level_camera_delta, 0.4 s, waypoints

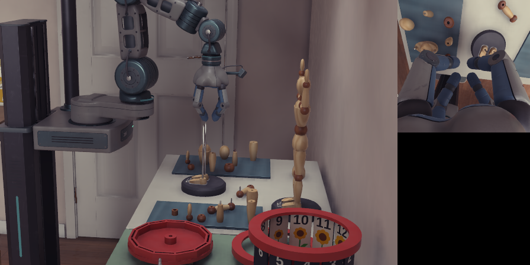R 41 424 1825, -1 100 0, -67 0 -74, 26, tips 0 -23 156, 22 0 155, 0 22 155, -21 0 155. Base. Camera 631, 0 25 97, 100 -1 0

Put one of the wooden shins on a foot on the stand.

R512600549500467499510t500496502i506500503m500506503r494500503 B500500500
